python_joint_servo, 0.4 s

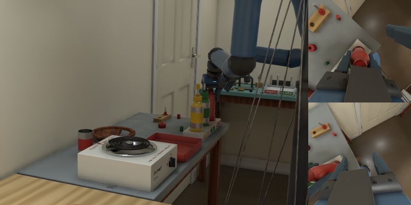R joints -1 -26 119 -4 -63 5, 385 -224 153, 50 -5 -86, -7 -100 2, 76. L joints -45 -2 98 0 -75 -1, 374 -82 130, 24 -25 -94, -72 -70 0, 51. Torso joints 845. Base. Camera -582 1660 521, 58 -79 -21, -80 -60 2
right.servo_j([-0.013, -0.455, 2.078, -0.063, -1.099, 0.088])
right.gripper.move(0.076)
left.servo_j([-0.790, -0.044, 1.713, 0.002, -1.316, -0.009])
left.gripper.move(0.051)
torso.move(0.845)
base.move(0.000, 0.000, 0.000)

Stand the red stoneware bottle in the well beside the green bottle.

right.servo_j([-0.013, -0.454, 2.077, -0.063, -1.099, 0.088])
left.servo_j([-0.789, -0.043, 1.684, 0.003, -1.287, -0.010])
left.gripper.move(0.043)
